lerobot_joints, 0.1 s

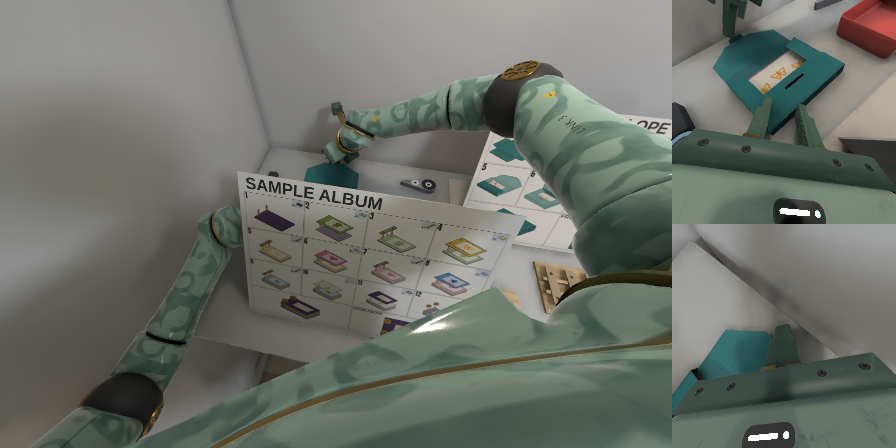R joints 89 30 -117 70 -130 38 36, 668 -223 25, 56 8 -82, 29 -95 10, 0. L joints 30 7 -40 87 -145 60 -74, 499 -74 26, 30 -78 -55, -95 -17 -27, 33. Torso joints 321. Base. Camera 135 -25 543, 50 -19 -85, -36 -93 0
{"right_j1.pos": 89.2, "right_j2.pos": 30.3, "right_j3.pos": -117.0, "right_j4.pos": 69.8, "right_j5.pos": -129.6, "right_j6.pos": 37.5, "right_j7.pos": 36.3, "right_grip.pos": 0, "left_j1.pos": 30.1, "left_j2.pos": 7.4, "left_j3.pos": -39.8, "left_j4.pos": 86.7, "left_j5.pos": -144.8, "left_j6.pos": 60.1, "left_j7.pos": -73.5, "left_grip.pos": 30, "t1.pos": 320.9, "forward.pos": 0.0, "left.pos": 0.0, "turn_left.pos": 0.0}

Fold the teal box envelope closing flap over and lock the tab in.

{"right_j1.pos": 89.2, "right_j2.pos": 30.4, "right_j3.pos": -117.0, "right_j4.pos": 70.7, "right_j5.pos": -130.0, "right_j6.pos": 37.9, "right_j7.pos": 36.8, "right_grip.pos": 0, "left_j1.pos": 30.6, "left_j2.pos": 6.9, "left_j3.pos": -40.2, "left_j4.pos": 84.7, "left_j5.pos": -145.1, "left_j6.pos": 60.7, "left_j7.pos": -73.3, "left_grip.pos": 30, "t1.pos": 320.2, "forward.pos": 0.0, "left.pos": 0.0, "turn_left.pos": 0.0}
